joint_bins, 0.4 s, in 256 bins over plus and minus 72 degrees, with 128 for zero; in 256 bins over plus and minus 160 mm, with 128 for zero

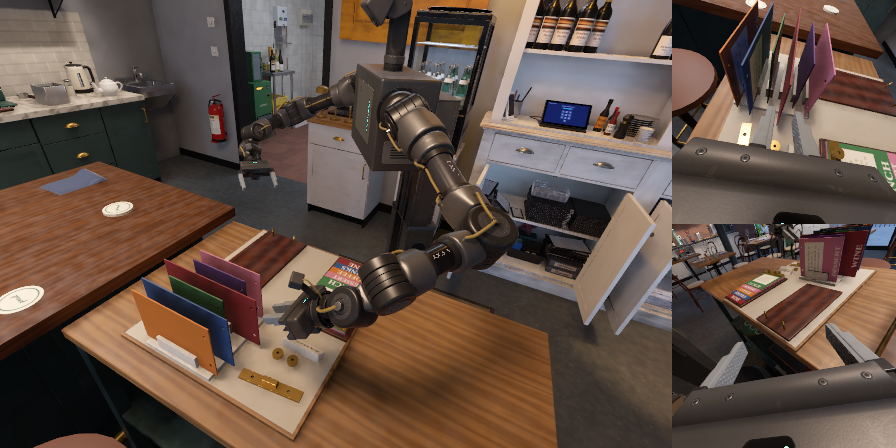R joints 59 35 -78 84 -44 37 -148, 505 -52 1004, -23 91 -35, 96 26 5, 110. L joints -33 65 33 88 -50 25 -140, 437 603 1010, 70 -47 -53, -56 -83 -1, 24. Torso joints 860. Base. Camera 405 1101 1546, -15 -84 -52, -99 14 6

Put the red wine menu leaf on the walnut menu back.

128 128 128 128 128 128 128 255 141 128 111 127 134 124 129 56 128 128 128 128
